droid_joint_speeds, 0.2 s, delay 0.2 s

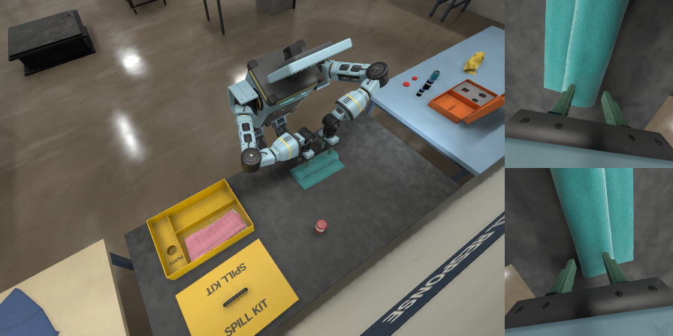R joints 109 30 -90 121 75 -90 2, 410 -87 879, 11 -1 -99, 99 -2 11, 50. L joints 139 21 -122 121 88 -61 6, 412 85 878, 13 2 -99, -99 0 -13, 50. Torso joints 402. Base. Camera 902 -655 1973, -48 24 -85, 52 85 -6

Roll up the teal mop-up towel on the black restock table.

[-0.18, -0.01, -0.22, 0.06, -0.54, 0.06, 0.17, 0.55, -0.20, -0.13, -0.17, 0.05, -0.62, -0.04, 0.44, 0.55, -0.002, 0.000, 0.000, 0.00]
